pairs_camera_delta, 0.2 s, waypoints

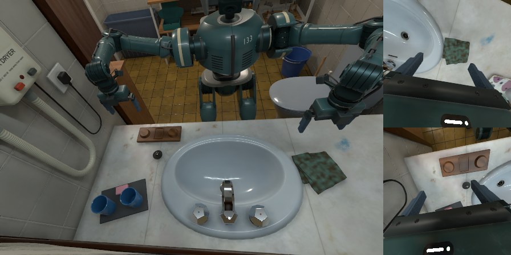R -291 -77 788, 15 56 81, 99 -9 -11, 110. L 421 -2 586, 15 56 81, 99 -9 -11, 110. Base. Camera 787, -15 -56 -81

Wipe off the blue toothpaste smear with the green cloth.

R: position x=+0 y=+0 z=+0 | L: position x=+11 y=+13 z=+10 rotation rx=+0.2 ry=+0.8 rz=+1.2 grip=-25 | base forward=+0 left=+0 turn_left=+0.0
